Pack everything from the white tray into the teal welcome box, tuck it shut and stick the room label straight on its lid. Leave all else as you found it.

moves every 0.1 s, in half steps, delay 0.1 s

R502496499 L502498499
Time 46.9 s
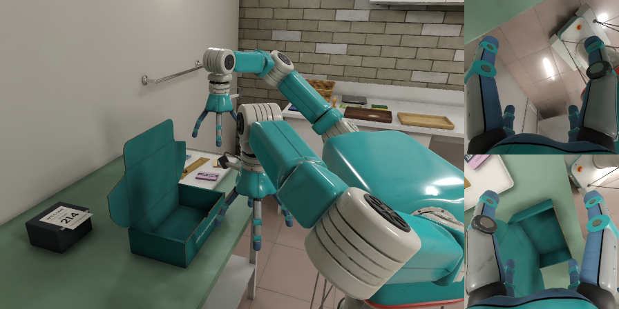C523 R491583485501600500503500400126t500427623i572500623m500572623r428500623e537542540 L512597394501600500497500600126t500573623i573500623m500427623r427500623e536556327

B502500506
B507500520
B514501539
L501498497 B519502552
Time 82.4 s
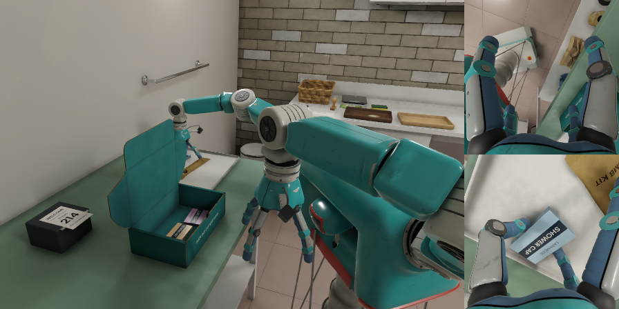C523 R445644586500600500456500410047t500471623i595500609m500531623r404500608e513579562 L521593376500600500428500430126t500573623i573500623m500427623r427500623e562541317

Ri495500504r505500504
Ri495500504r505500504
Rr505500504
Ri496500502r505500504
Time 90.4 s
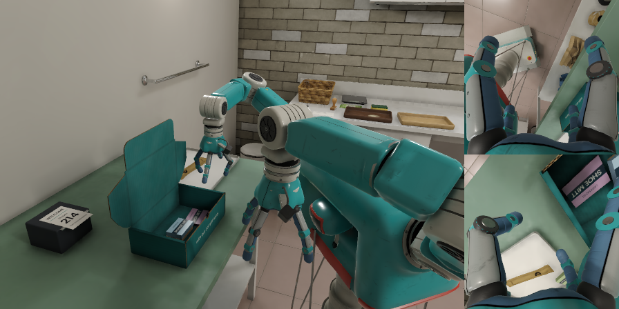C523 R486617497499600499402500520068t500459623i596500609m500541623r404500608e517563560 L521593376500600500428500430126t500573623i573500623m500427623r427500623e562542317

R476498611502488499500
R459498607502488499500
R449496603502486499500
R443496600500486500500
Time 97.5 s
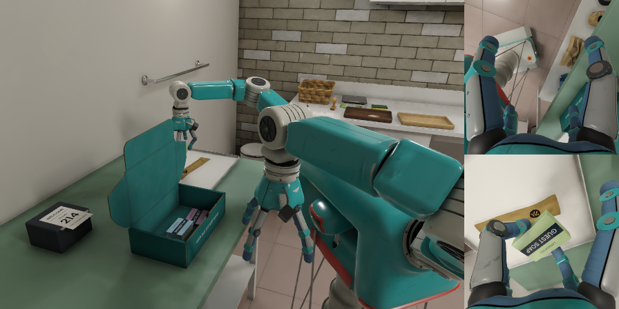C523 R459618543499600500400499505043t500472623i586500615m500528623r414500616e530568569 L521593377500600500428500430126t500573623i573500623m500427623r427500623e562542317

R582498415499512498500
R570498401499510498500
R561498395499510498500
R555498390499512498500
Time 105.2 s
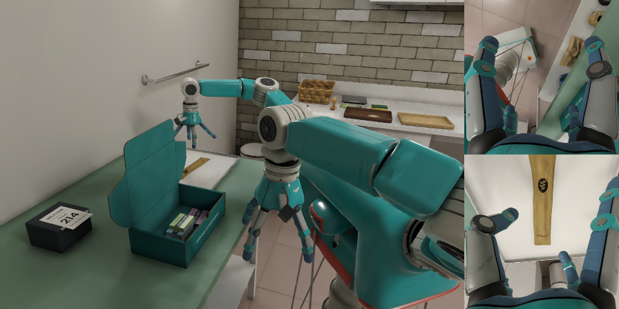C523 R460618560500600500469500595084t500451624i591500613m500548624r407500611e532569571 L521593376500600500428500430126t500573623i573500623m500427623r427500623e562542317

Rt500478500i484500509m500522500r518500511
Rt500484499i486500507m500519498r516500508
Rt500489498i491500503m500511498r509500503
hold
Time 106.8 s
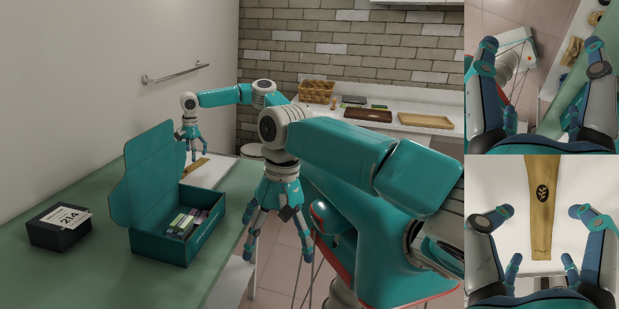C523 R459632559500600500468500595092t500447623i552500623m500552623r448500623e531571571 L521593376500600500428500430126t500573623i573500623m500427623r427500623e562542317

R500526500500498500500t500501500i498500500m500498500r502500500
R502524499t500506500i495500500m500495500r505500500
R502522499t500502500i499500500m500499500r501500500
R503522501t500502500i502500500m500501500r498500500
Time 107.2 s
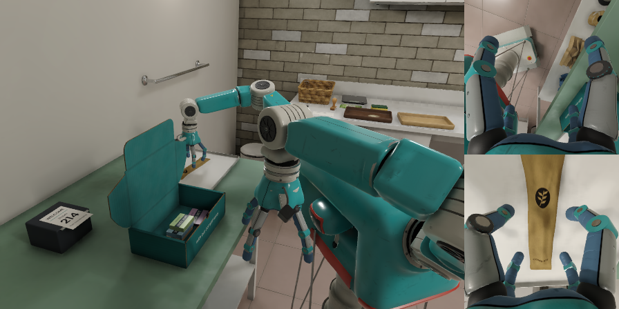C523 R459639559501600500467500595085t500449623i547500623m500547623r453500623e530572570 L521593376500600500428500430126t500573623i573500623m500427623r427500623e562542317

R501520502m500503500
R500516500
R502510499
hold
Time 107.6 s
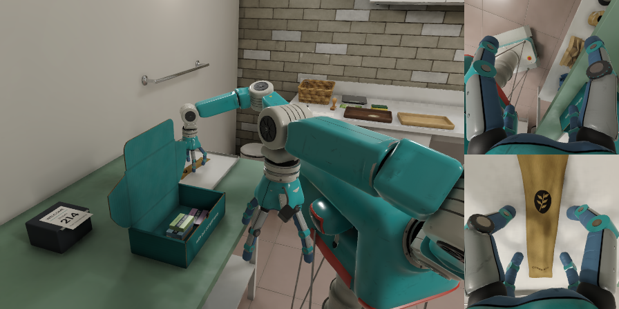C523 R459643559501600500467500595087t500449623i550500623m500550623r450500623e529573570 L521593376500600500428500430126t500573623i573500623m500427623r427500623e562542317

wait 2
R500500500
R500504500
R501508502
R503508501
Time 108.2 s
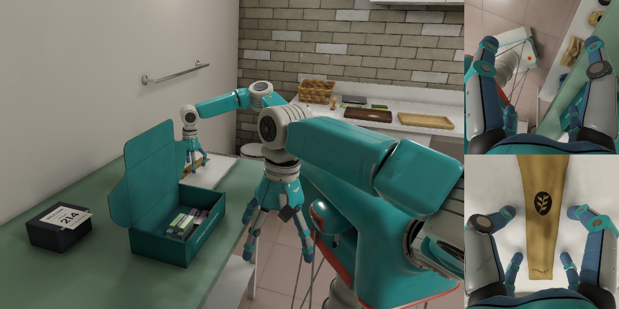C523 R459644559500600500467500595087t500449623i550500623m500550623r450500623e529573570 L521593376500600500428500430126t500573623i573500623m500427623r427500623e562542317

R502508499
R503496501
hold
R500498500
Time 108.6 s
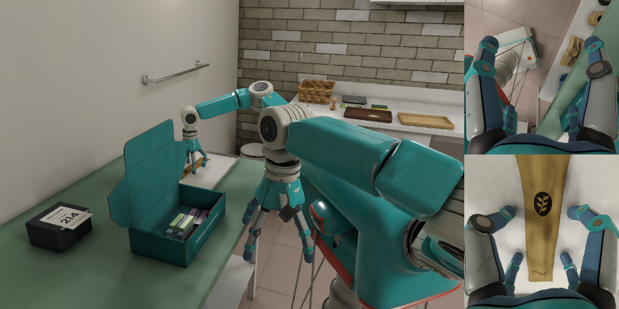C523 R459644559500600500467500595088t500449623i550500623m500550623r450500623e529573570 L521593376500600500428500430126t500573623i573500623m500427623r427500623e562542317

hold
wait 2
Rt500506500i495500500m500495500r505500500
hold
R503496501r505500500
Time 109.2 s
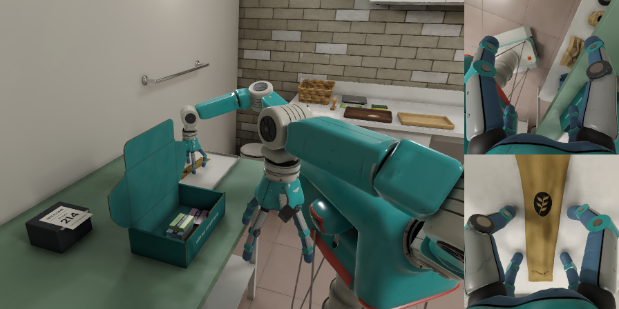C523 R459644559500600500467500595083t500452623i549500623m500548623r451500623e529573570 L521593376500600500428500430126t500573623i573500623m500427623r427500623e562542317

Rt500504500i495500500m500495500r505500500
Rt500504500i495500500m500495500r505500500
Rt500504500i495500500m500495500r505500500
Rt500505500i495500500m500495500r505500500
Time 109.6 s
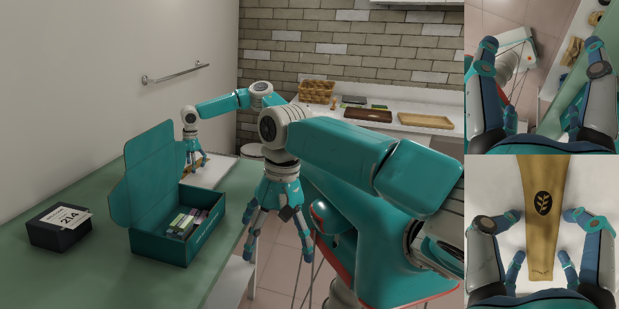C523 R459644559500600500467500595073t500457623i544500623m500543623r456500623e529573570 L521593376500600500428500430126t500573623i573500623m500427623r427500623e562542317

R500498500t500505500i495500500m500495500r505500500
Rt500505500i495500500m500495500r505500500
Rt500505500i495500500m500495500r505500500
Rt500505500i495500500m500495500r505500500
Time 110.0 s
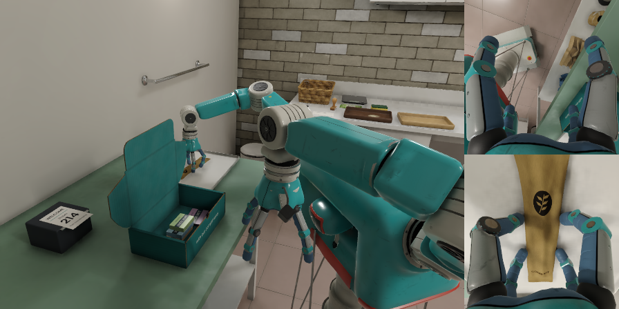C523 R459644559500600500467500595061t500463623i538500623m500538623r462500623e529573570 L521593376500600500428500430126t500573623i573500623m500427623r427500623e562542317

Rt500506500i495500500m500494500r505500500
Rt500506500i495500500m500494500r505500500
Rt500506500i495500500m500494500r505500500
Rt500506500i495500500m500494500r506500500
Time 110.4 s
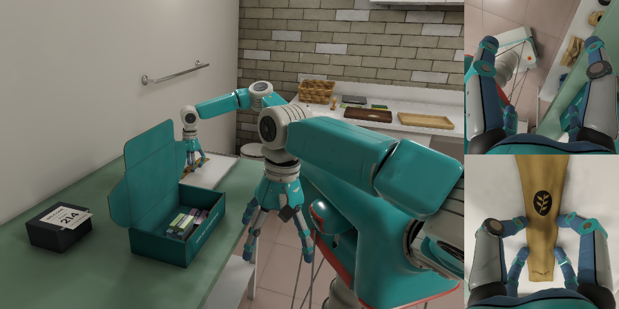C523 R459644559500600500467500595052t500468624i534500623m500533624r466500623e529573570 L521593376500600500428500430126t500573623i573500623m500427623r427500623e562542317

Rt500506500i494500500m500494500r506500500
Rt500506500i494500500m500493500r506500500
Rt500506499i494500499m500493499r507500499
Rt500507499i493500499m500492499r507500499
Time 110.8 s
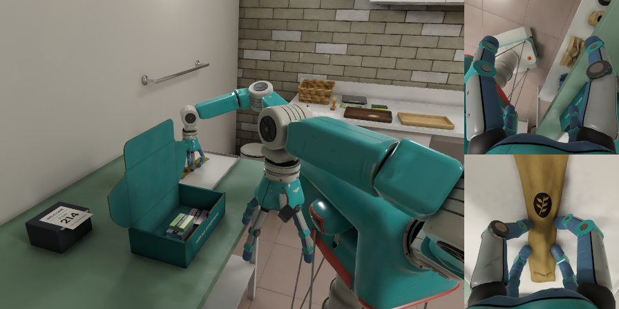C523 R459644559500600500467500595041t500474624i530500624m500529624r470500624e529573570 L521593376500600500428500430126t500573623i573500623m500427623r427500623e562542317

Rt500507499i493500499m500492499r507500499
Rr507500499
Rt500501499i494500499m500493499r506500499
Ri494500500m500493499r506500500
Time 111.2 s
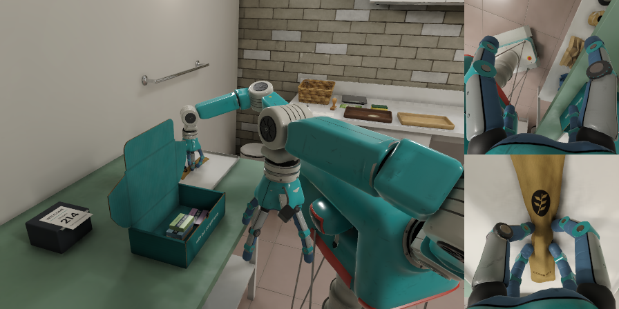C523 R459644559500600500467500595031t500480623i525500623m500524624r475500624e529573570 L521593376500600500428500430126t500573623i573500623m500427623r427500623e562542317

Rt500499500m500493499r506500500
Ri494500500m500493499r506500500
Ri493500499m500493499r507500499
Ri493500499m500493499r507500499
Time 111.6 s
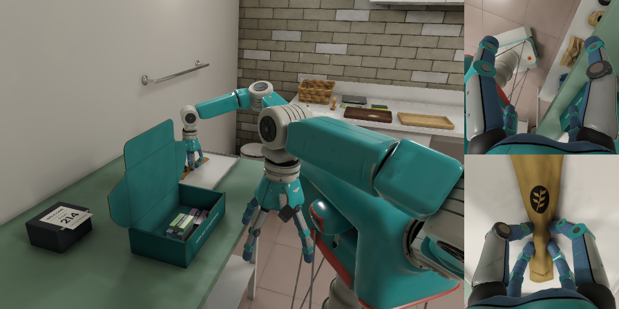C523 R459644559500600500467500595027t500478623i521500624m500518624r480500624e529573570 L521593376500600500428500430126t500573623i573500623m500427623r427500623e562542317

Ri493500499m500493499r507500499
Ri494500499m500493499r507500499
Ri493500500m500492499r508500499
Ri493500499m500492499r506500499
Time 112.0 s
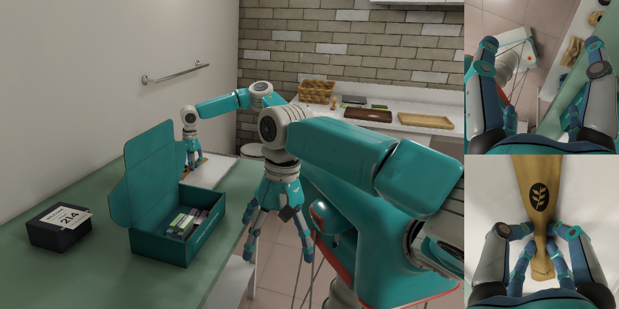C523 R459644559500600500467500595024t500478624i516500624m500515625r483500625e529573570 L521593376500600500428500430126t500573623i573500623m500427623r427500623e562542317

Ri492500499m500491499r503500499
Ri491500498m500490498r503500498
Ri491500498m500490498
Ri490500498m500495497
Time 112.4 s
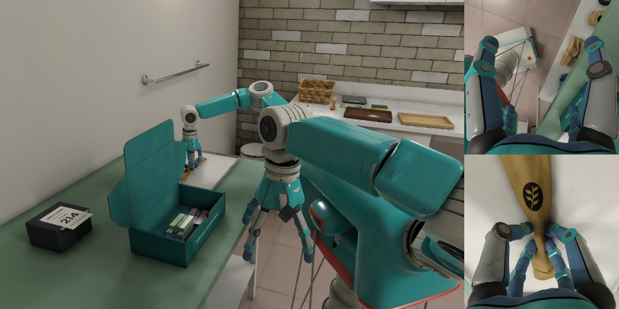C523 R459644559500600500467500595021t500478624i513500625m500512626r483500625e529573570 L521593376500600500428500430126t500573623i573500623m500427623r427500623e562542317

hold
Rt500505498i490500495m500488494r509500496
Rt500509497i487500492m500483492r514500494
Rt500511496i485500490m500481490r518500492
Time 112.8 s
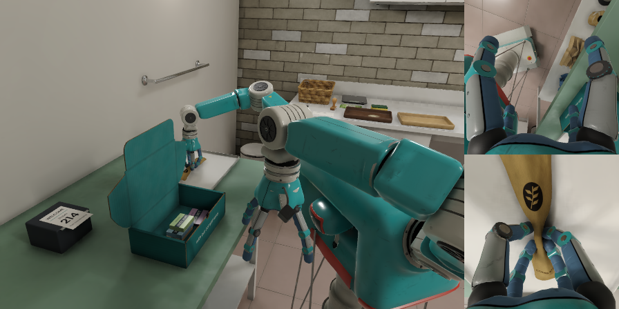C523 R459644559500600500467500595015t500479623i507500624m500508624r485500624e529573570 L521593376500600500428500430126t500573623i573500623m500427623r427500623e562542317

hold
Rt500506497m500483490
hold
Ri488500493r514500493
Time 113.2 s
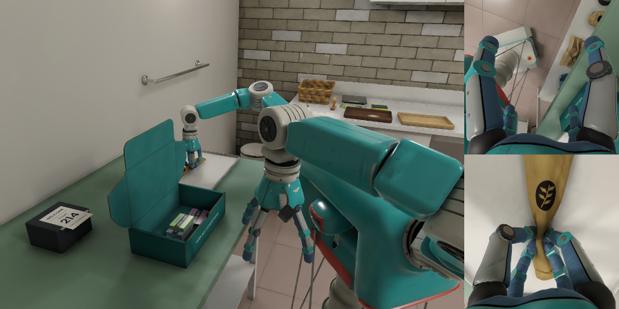C523 R459644559500600500467500595009t500485621i505500622m500507624r488500623e529573570 L521593376500600500428500430126t500573623i573500623m500427623r427500623e562542317

Rm500482490
hold
hold
hold
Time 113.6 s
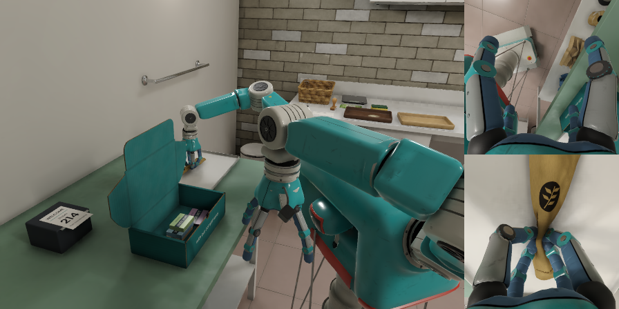C523 R459644559500600500467500595008t500486621i505500622m500507624r488500623e529573570 L521593376500600500428500430126t500573623i573500623m500427623r427500623e562542317

hold
hold
hold
hold
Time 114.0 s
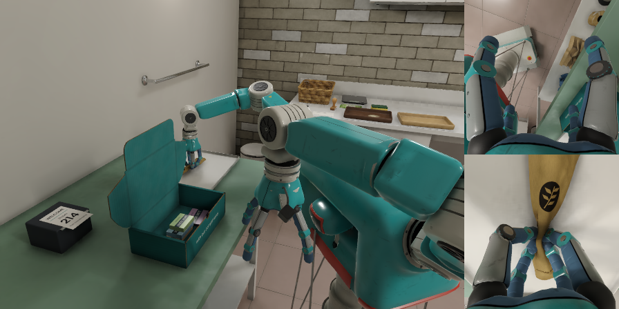C523 R459644559500600500467500595008t500486621i505500622m500507625r488500623e529573570 L521593376500600500428500430126t500573623i573500623m500427623r427500623e562542317

hold
hold
hold
hold
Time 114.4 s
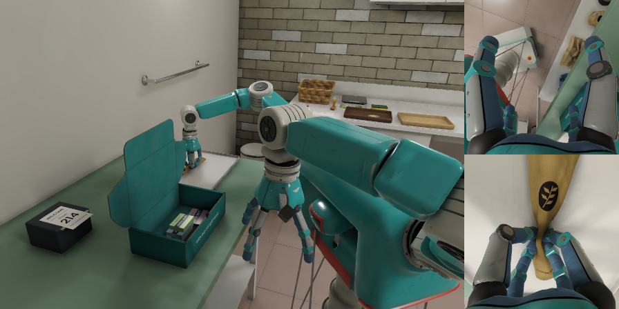C523 R459644559500600500467500595008t500486621i505500622m500507625r488500623e529573570 L521593376500600500428500430126t500573623i573500623m500427623r427500623e562542317

hold
hold
hold
hold
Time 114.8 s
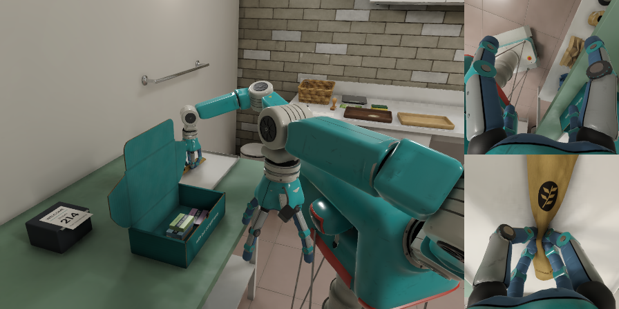C523 R459644559500600500467500595008t500486621i504500622m500507625r488500623e529573570 L521593376500600500428500430126t500573623i573500623m500427623r427500623e562542317

hold
hold
hold
Rr515500492
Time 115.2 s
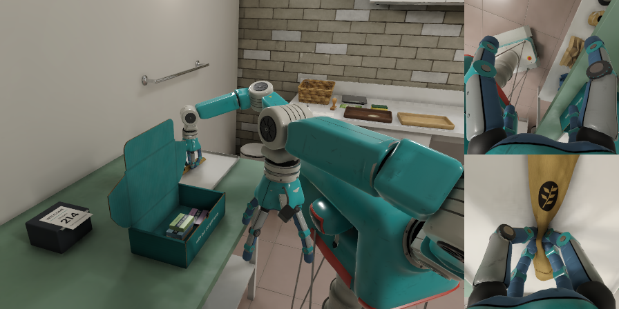C523 R459644559500600500467500595008t500486621i504500622m500507625r488500623e529573570 L521593376500600500428500430126t500573623i573500623m500427623r427500623e562542317

hold
hold
hold
R502466499
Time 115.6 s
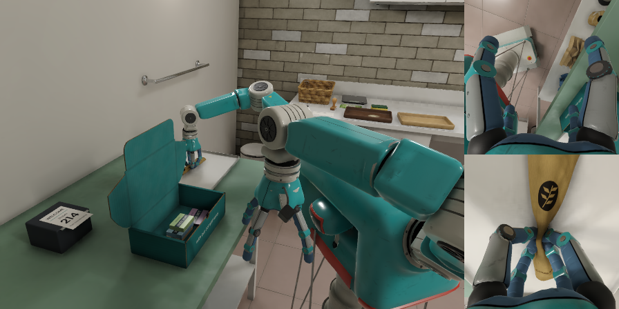C523 R459644559500600500467500595007t500486621i504500622m500507625r488500623e529573570 L521593376500600500428500430126t500573623i573500623m500427623r427500623e562542317

R502430499
R502400499501498502500
R505388496
R518394480500498500500
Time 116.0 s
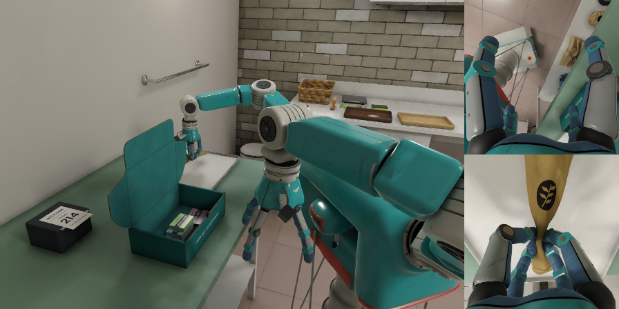C523 R459631559500600500467500594007t500486620i505500623m500507625r488500623e531571571 L521593376500600500428500430126t500573623i573500623m500427623r427500623e562542317

R536412460500496500500
R554440437500496500500
R569470419499496498500
R576488411499496498500
